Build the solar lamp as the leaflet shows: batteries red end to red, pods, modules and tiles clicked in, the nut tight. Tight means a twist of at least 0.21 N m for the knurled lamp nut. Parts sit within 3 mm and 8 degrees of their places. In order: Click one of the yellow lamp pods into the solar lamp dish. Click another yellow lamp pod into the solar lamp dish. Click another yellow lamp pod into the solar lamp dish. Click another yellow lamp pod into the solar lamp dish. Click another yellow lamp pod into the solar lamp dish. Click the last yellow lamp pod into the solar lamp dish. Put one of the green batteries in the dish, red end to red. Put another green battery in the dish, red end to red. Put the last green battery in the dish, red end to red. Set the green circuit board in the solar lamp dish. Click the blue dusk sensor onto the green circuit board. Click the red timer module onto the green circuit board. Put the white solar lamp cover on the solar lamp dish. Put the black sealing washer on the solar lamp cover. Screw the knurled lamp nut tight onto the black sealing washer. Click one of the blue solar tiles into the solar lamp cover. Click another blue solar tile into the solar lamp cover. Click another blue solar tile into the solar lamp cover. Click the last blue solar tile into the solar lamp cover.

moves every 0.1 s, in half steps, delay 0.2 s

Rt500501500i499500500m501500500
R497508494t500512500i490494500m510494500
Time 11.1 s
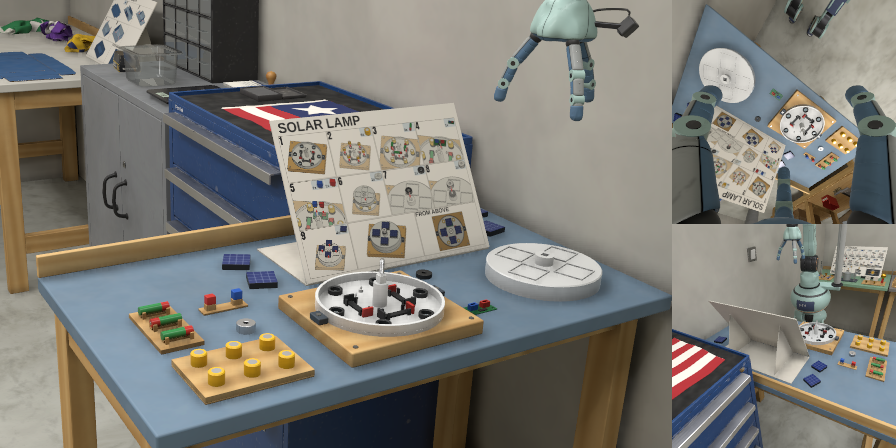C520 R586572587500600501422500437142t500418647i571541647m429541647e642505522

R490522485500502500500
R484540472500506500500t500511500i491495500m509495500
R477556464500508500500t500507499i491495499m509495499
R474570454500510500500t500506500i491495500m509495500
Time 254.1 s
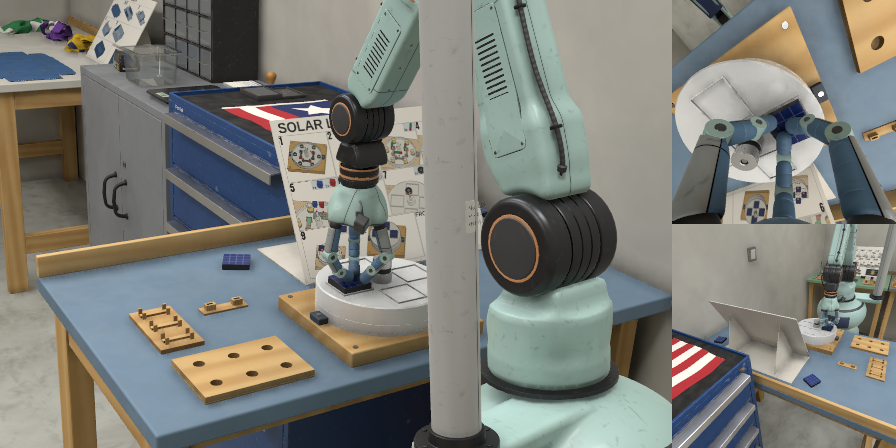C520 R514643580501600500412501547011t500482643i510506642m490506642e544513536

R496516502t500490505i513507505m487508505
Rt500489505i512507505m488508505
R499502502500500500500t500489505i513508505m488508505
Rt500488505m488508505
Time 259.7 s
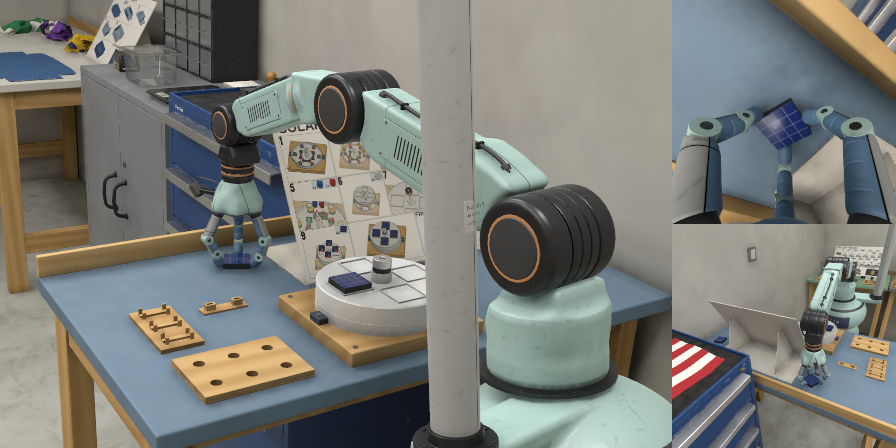C520 R462662643500600500584500555051t500465646i527515645m471519646e512576576

R490458473500490500500
R497448461500484500500t500511497
R520446449500476500500
R545450443500470500500
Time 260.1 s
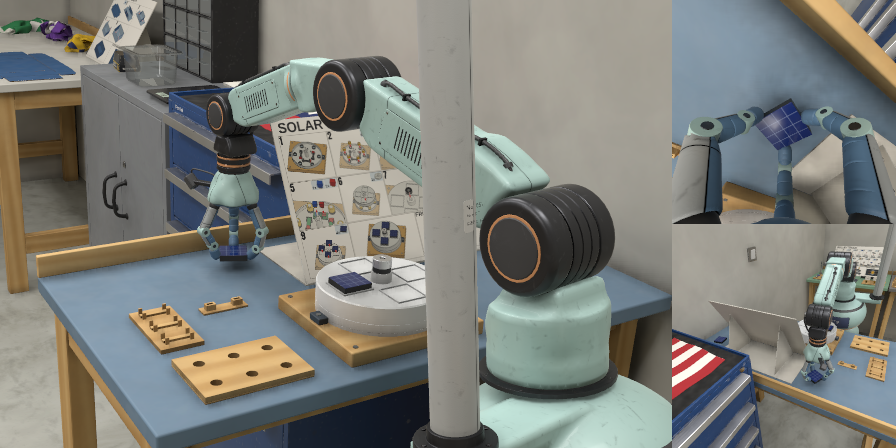C520 R461657640500600500582500558051t500465646i526515645m471519646e512571574

R564460445499468502500
R574468448497466501500m510489496
R579474451498468499500
R582478453498470499500
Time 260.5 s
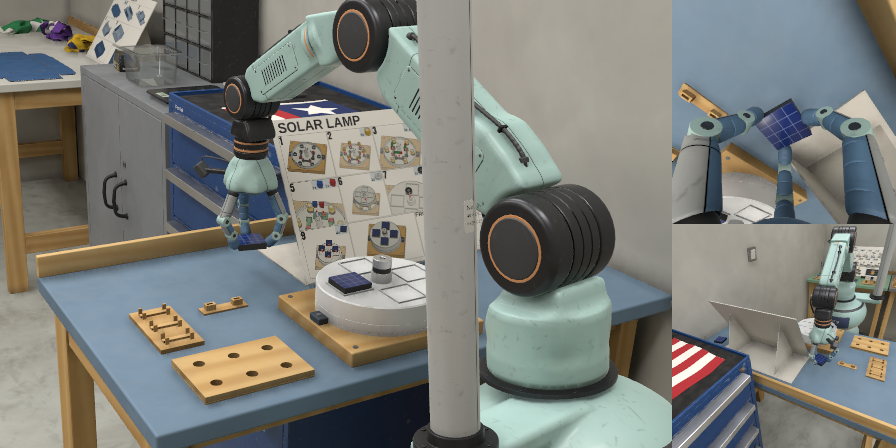C520 R471646627499600500565500576051t500465646i526515645m471519646e518548566

R586482455498476499500
R589484454498484499500
R589484454499492497500
R585486457
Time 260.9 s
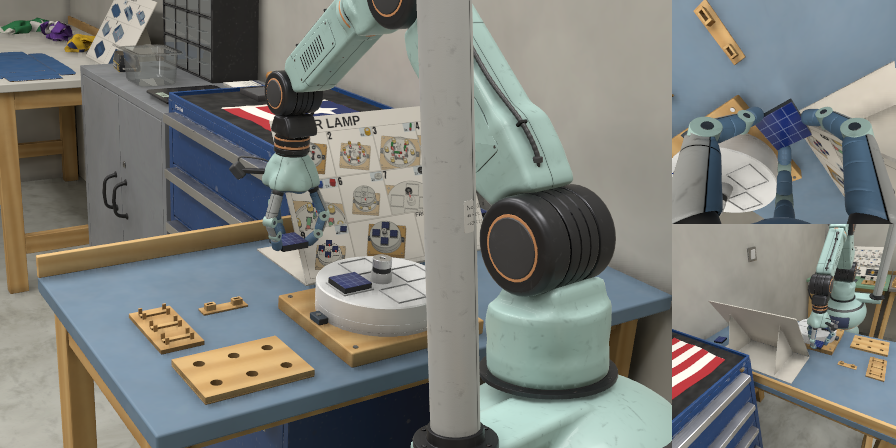C520 R489642616499600500549500587051t500465646i526515645m470518646e528532558

R578490460
R572494463m510488496
R559498469
R547502474
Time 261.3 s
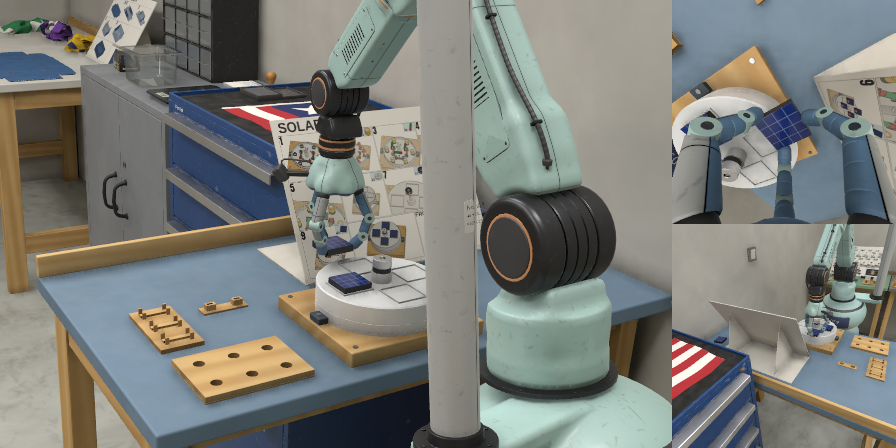C520 R507639607500600500547500588051t500465646i526515645m470518646e538522550

R532508484
R519510490500500500500t500511497i494494498
R509508496
hold
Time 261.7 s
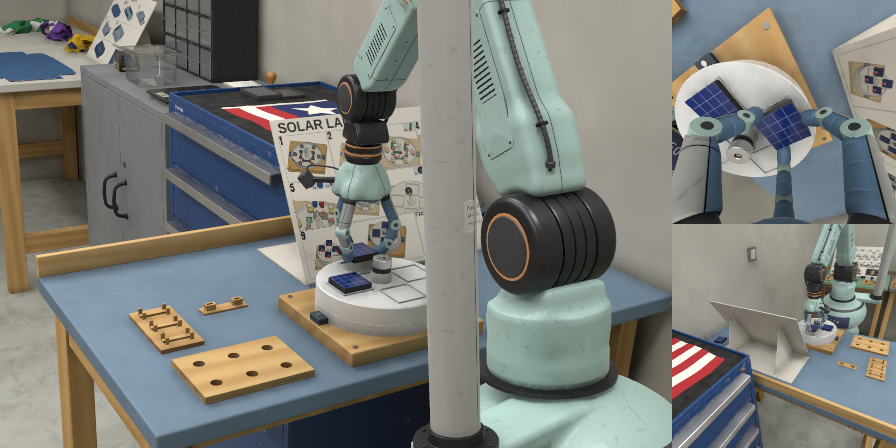C520 R516640602500600500547500588051t500465646i526515645m470517646e543518546

R500500500
hold
Rt500513496i491493497m512487495
R500506500497502501500t500515496i490492496m514486495
R501514498496504500500
R500514500m515486494
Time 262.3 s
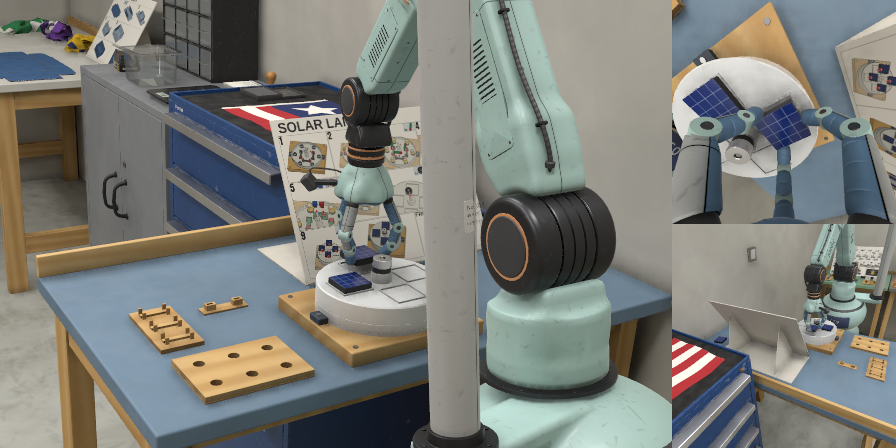C520 R517641602500600500547500588051t500465646i526515645m470517646e543518546

R500510500
R500510500
R500508500t500511497i493494497m511490496
Rt500504499i497498499m504496499
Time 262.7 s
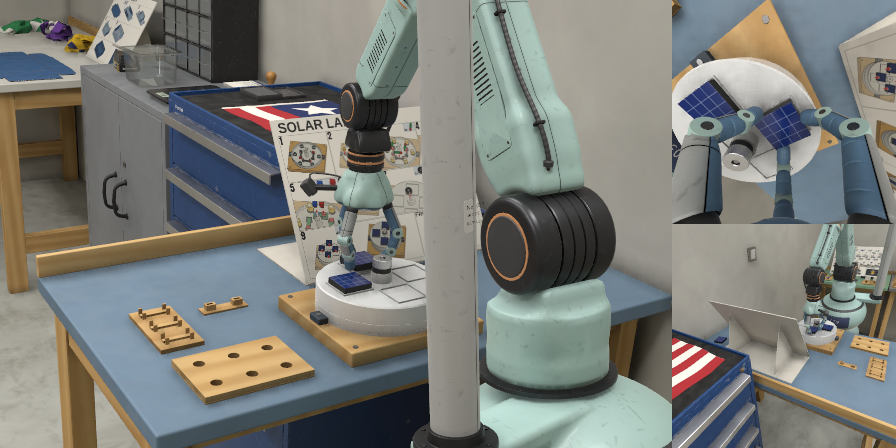C520 R517643602500600498548502588050t500465647i525514645m470517646e542519548

Rt500499500i501501500m499501500
R500502500t500498500i502502500m497502500
R501498498t500498500i502501500
R502488497502500501500m499500500
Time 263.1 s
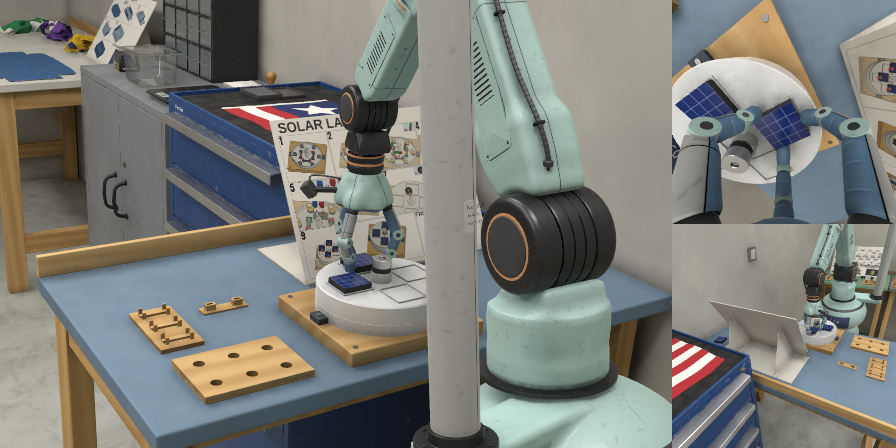C520 R517644602500600498548502588052t500463647i526515645m469517646e542519549

R505478496504500500500t500507500i498499502m505497501
R505482496t500512500m510495501
R501490498t500512500i498499501m510495500
Rt500506500i496498500m505497500
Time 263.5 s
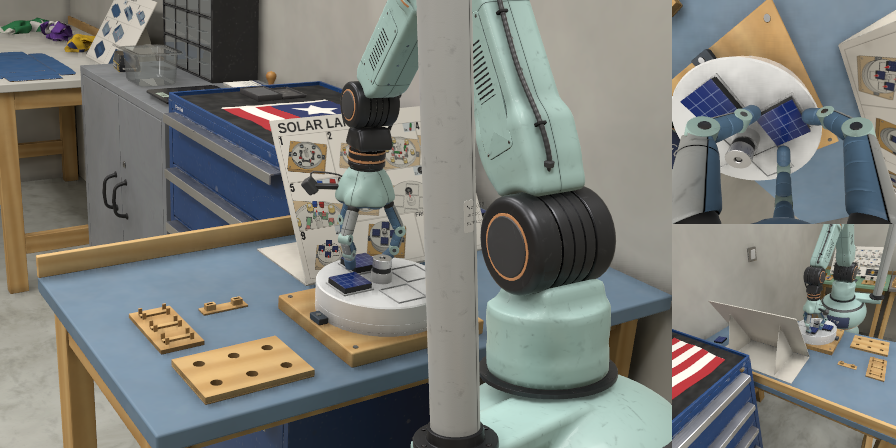C520 R518642601500600499548500588055t500463647i527516645m468518646e543518546

Rt500502499i496498499m504498499
Rt500507497i489494496m509495496
R500502500t500503499i498499499m503498499
R500506500t500507498i494496497m508496497
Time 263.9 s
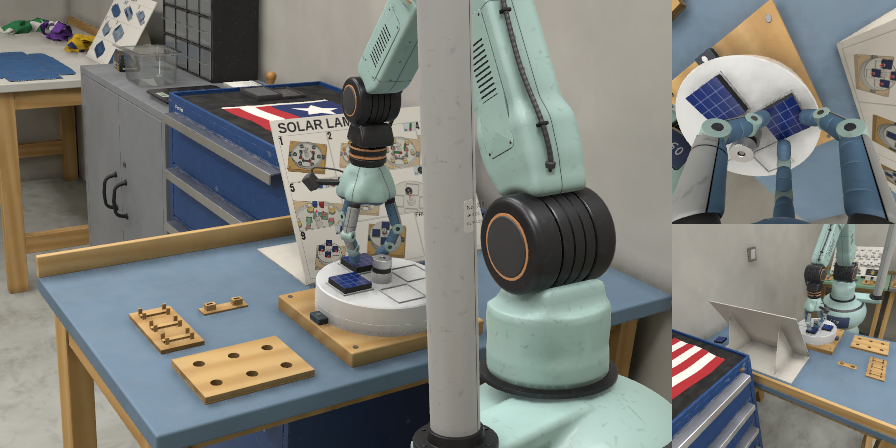C520 R518641601500600500548500588039t500474647i524514647m476514647e543517545

R500508500t500497502i503501502m498501502
R500510500m497502502
R500512500
R500514500i503502502
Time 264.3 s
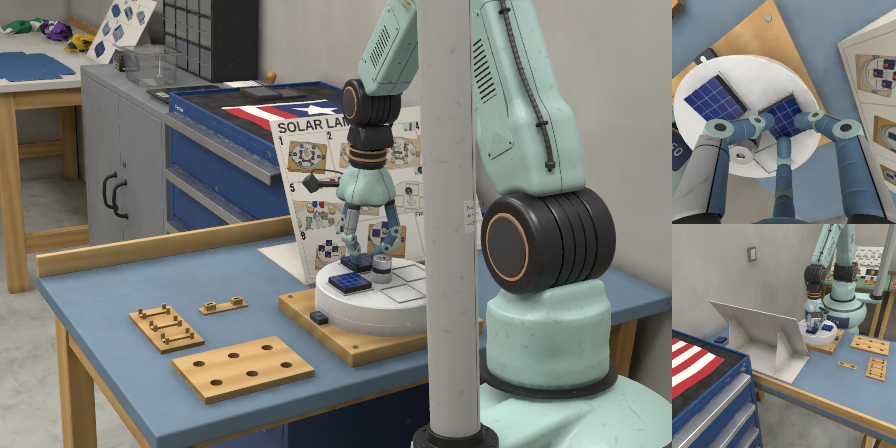C520 R518642601500600500548500588025t500479645i518510644m483510645e543517546

R500518500t500495502i504502502m495503502
R500522500i504503502
R501522498t500494502i505503502m494503502
Rt500493503i505503503m493504503
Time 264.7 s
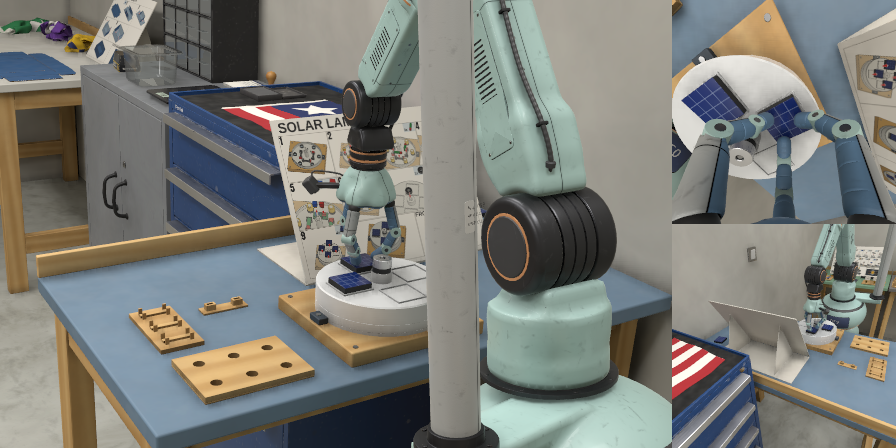C520 R518642601500600500548500588027t500478645i519511645m482511645e543518546

Ri506503503
Rt500492504i507504504m492504504
Rt500491504m491505504
Rt500490504i508504504m490505504
R500512500i508505504
R500500500t500489503i509505504m489506504
R502488501t500489503i509505504
R509476505t500489501i512507502m488506502
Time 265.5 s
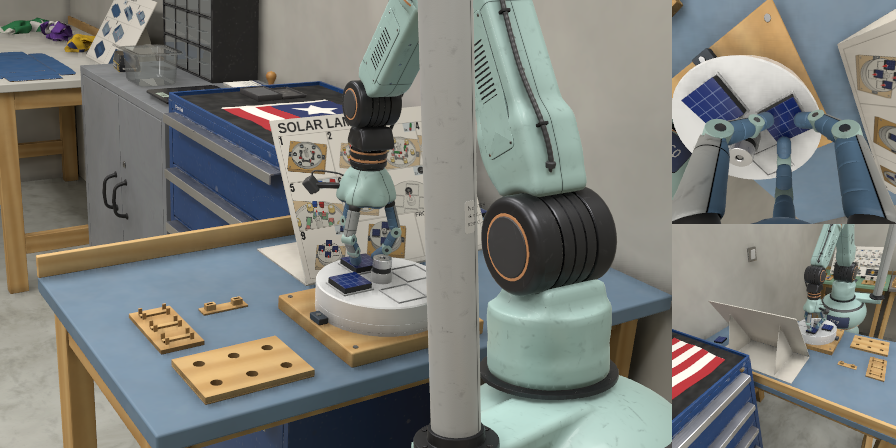C520 R518642601500600500548500588029t500477646i519511646m480511646e543518546

R531470518t500487499i514508499m488507499
R550476529500494500500t500489498i511506498m490506498
R548488525500468500500i507504498m495504498
R535494515500438500500t500498499
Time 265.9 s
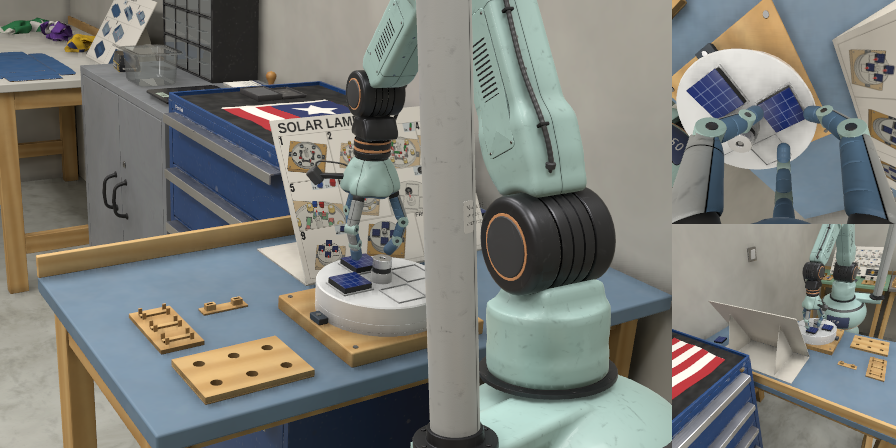C520 R521637603500600500548500588059t500462649i532518649m467518649e545516544

R526498508500424500500i500500499m500500499
R521498503500422500500
R522498501500422500500
R521500500500422500500
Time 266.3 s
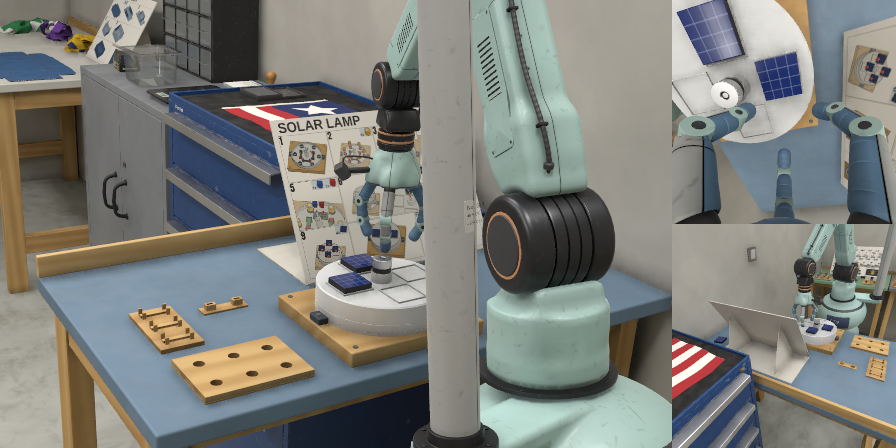C520 R529635606500600500511500599072t500456647i538522647m462522647e548515545

R520500498500422500500
R518498497500422500500
R516498496500422500500
R516498496500422500500
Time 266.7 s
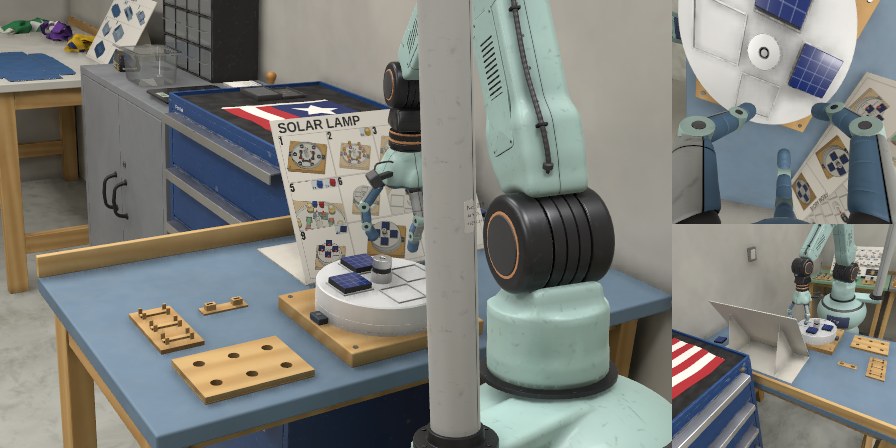C520 R534635606500600500454500589071t500456647i538522647m462522646e550515544

R517500494500422500500
R517500494500422500500
R517498494500422500500
R517498494500422500500
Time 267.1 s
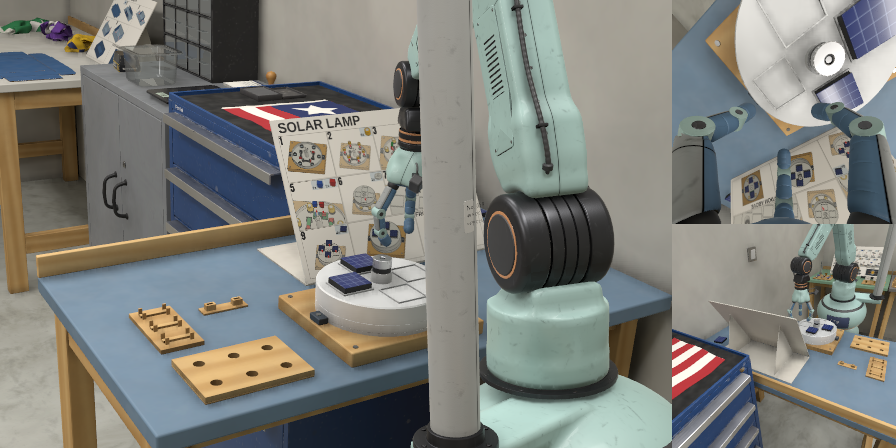C520 R538635605500600500412500548071t500456647i538522647m462522646e551514543

R518498492500422500500
R519500490500422500500
R519500490500428500500
R518498492500436500500
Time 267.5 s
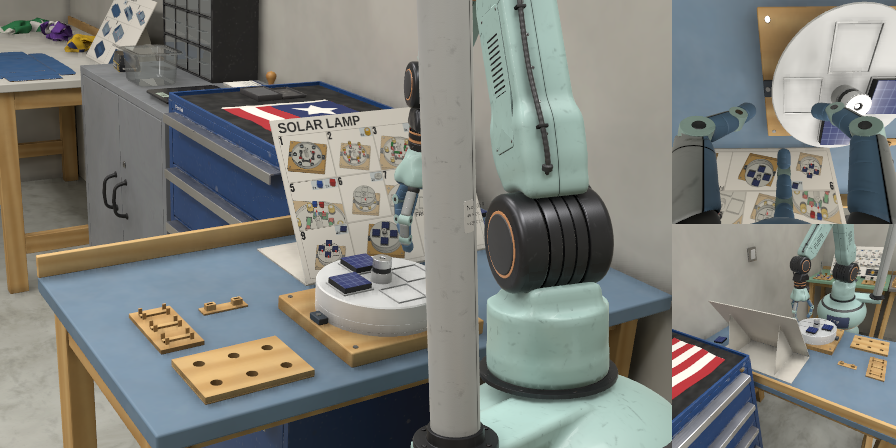C520 R542634604500600500400500490071t500456647i538522647m462522646e552513542

R516498493500446500500
R514498492500456500500
R511500493500468500500
R507500495500478500500
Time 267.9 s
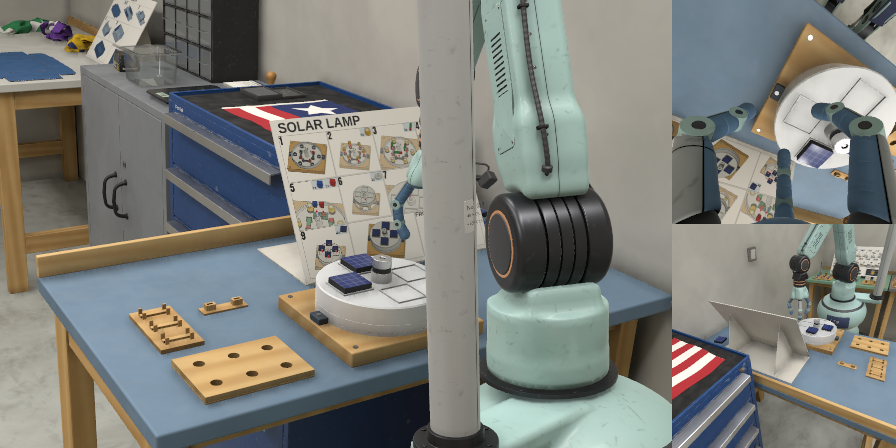C520 R546634602500600500417500445071t500456647i538522647m462522646e554512540

R504500498500488500500
hold
hold
hold
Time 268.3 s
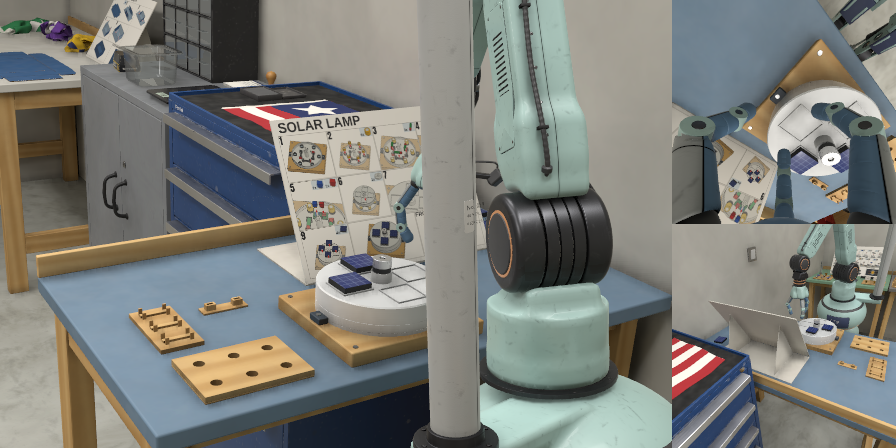C520 R547634601500600500428500430071t500456647i538522647m462522646e554512539

B500498500
B501494500
B501489500
B501484500
B502480500
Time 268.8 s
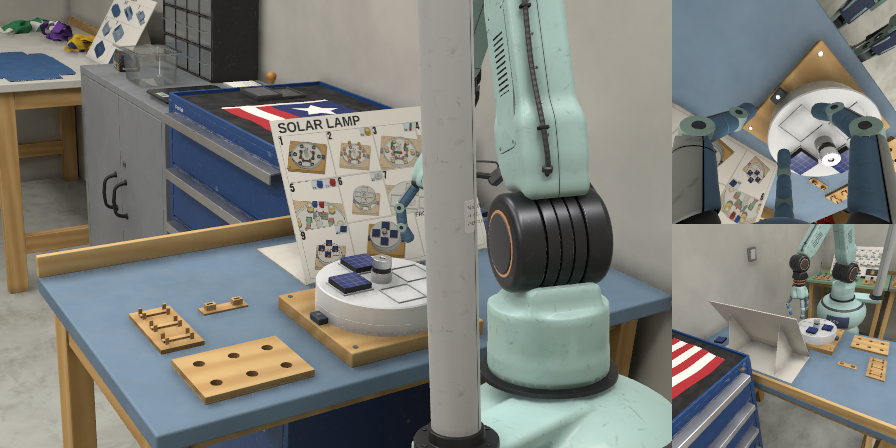C520 R548634601500600500428500430071t500456647i538522647m462522646e555512540

R502500501 B502477500
B502474500
B503470500
B503467500
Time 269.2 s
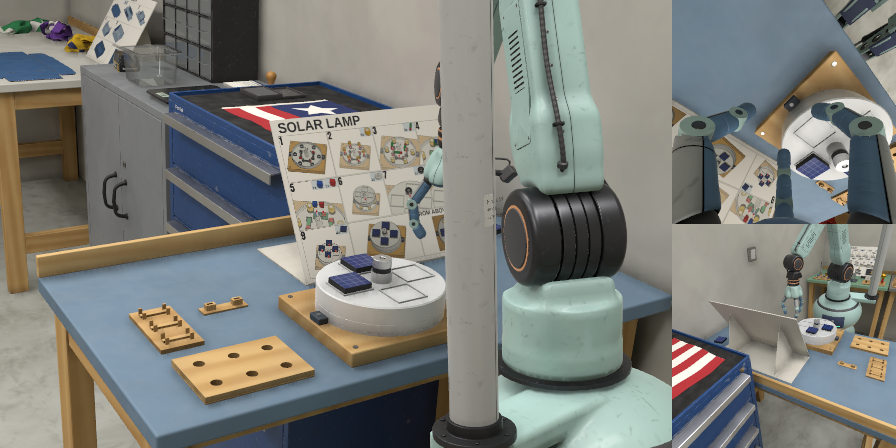C520 R554634607500600500428500430071t500456647i538522647m462522646e561512546

B503465499
B503464499
B503463500
B504463500
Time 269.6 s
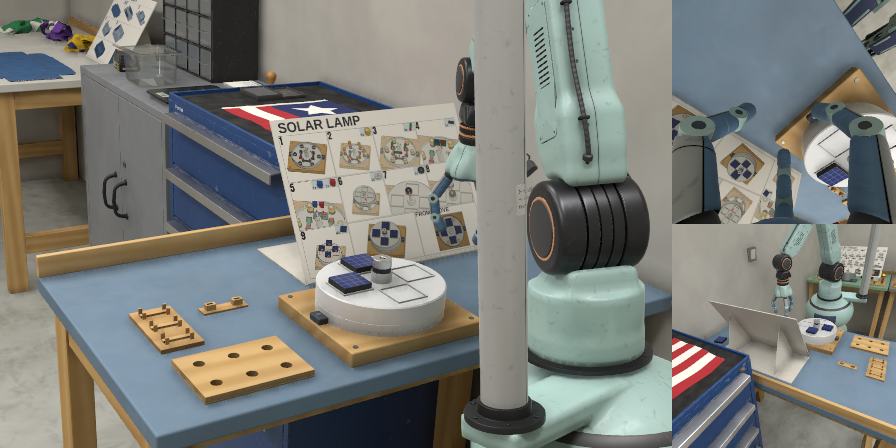C520 R564634617500600500428500431071t500456647i538522647m462522646e571512555

B504463500
B503463500
B503464500
B503465500
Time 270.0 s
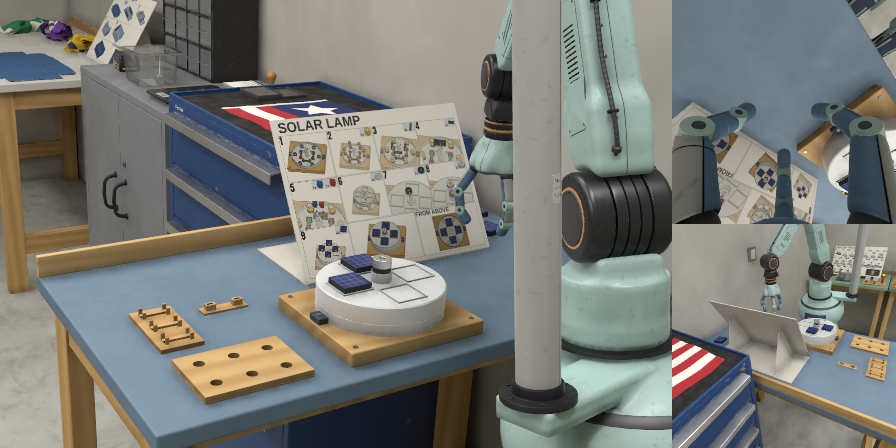C520 R576634628500600500428500431071t500456647i538522647m462522646e583512566

B503467500
B503470499
B502473499
B502477500
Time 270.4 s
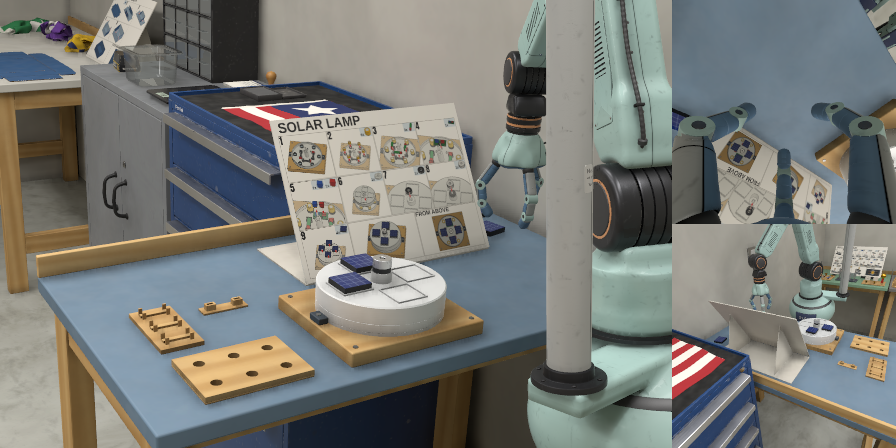C520 R587634639500600500428500431071t500456647i538522647m462522646e594512577

B502481500
B502485500
B501489500
B500493500
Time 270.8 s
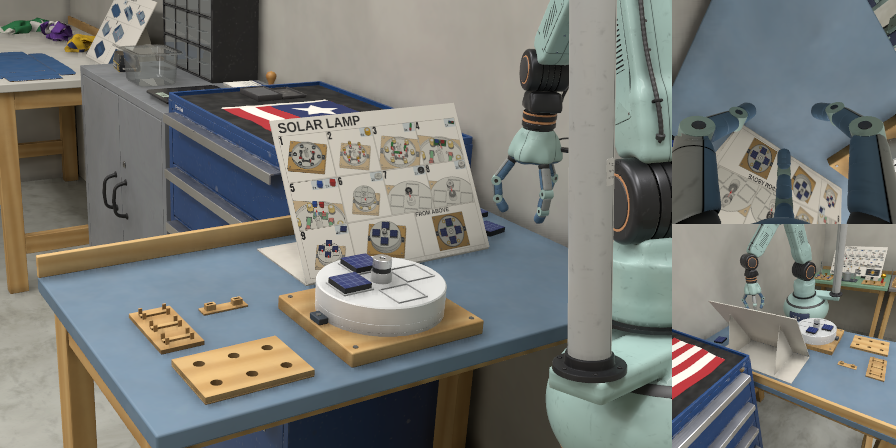C520 R595634646500600500428500431071t500456647i538522647m462522646e602512584

hold
hold
hold
hold
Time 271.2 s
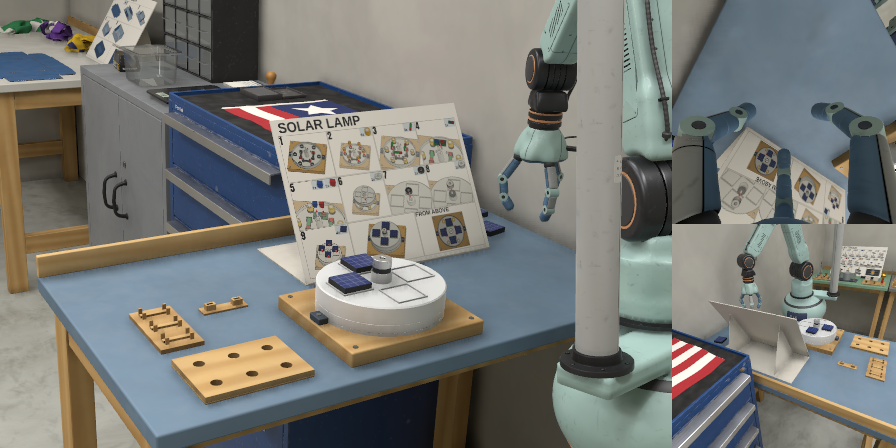C520 R598634648500600500428500431071t500456647i538522647m462522646e604512586

hold
R509496512
R516492528
R526490547
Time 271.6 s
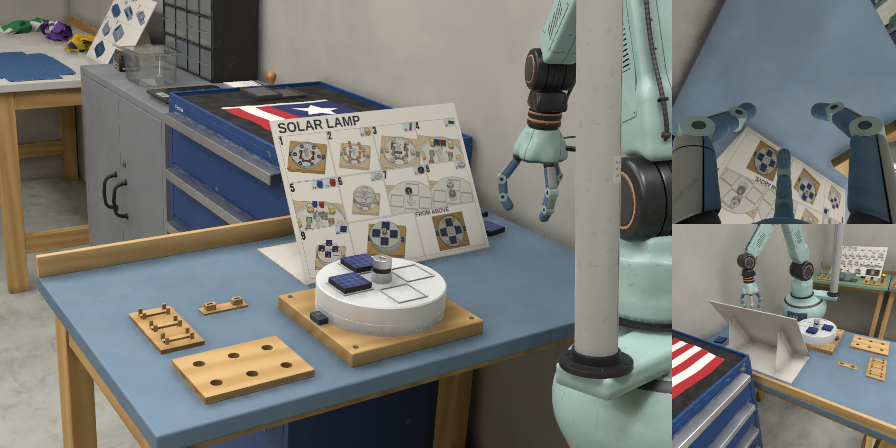C520 R597634648500600500428500431071t500456647i538522647m462522646e604512586

R533486560
R530480577
R520476590
R496484592
